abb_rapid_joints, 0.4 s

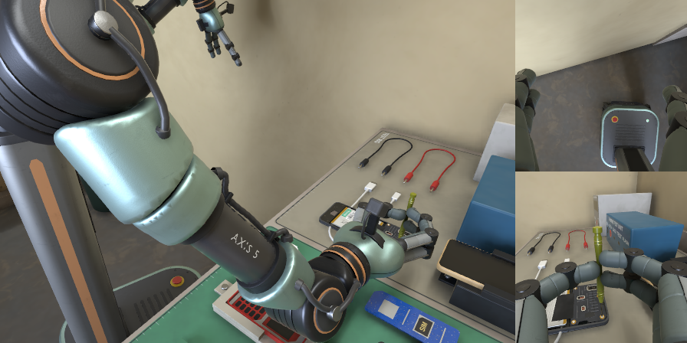R joints -38 43 70 21 57 112, 340 -514 80, 99 15 -1, 15 -99 1, 0, tips 0 -10 130, 12 6 131, -12 7 131. L joints -4 2 129 1 -103 91, 439 242 161, 37 0 -93, 0 -100 0, 126, tips 0 75 145, 12 -74 147, -12 -74 147. Torso joints 794. Base. Camera -73 -733 398, 47 72 -51, 84 -54 0
T_ROB_R: MoveAbsJ [-38.5,42.8,69.7,20.8,57.0,111.8], vmax, fine, tool0;
T_ROB_R: g_MoveTo 0.0;
T_ROB_R: Set_thumb [0.0,-9.8,130.2];
T_ROB_R: Set_index [11.5,6.4,131.3];
T_ROB_R: Set_middle [-11.5,6.7,131.4];
T_ROB_L: MoveAbsJ [-4.2,1.6,129.3,1.3,-103.3,91.0], vmax, fine, tool0;
T_ROB_L: g_MoveTo 126.1;
T_ROB_L: Set_thumb [0.0,75.1,145.4];
T_ROB_L: Set_index [11.5,-74.1,146.5];
T_ROB_L: Set_middle [-11.5,-74.1,146.5];
Set_torso [793.9];
Set_base [0.0,0.0,0.0];

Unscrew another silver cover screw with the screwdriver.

T_ROB_R: MoveAbsJ [-39.4,44.5,70.4,20.5,57.5,112.8], vmax, fine, tool0;
T_ROB_R: Set_thumb [0.0,6.4,121.0];
T_ROB_R: Set_index [11.5,-11.5,116.3];
T_ROB_R: Set_middle [-11.5,-12.3,115.1];
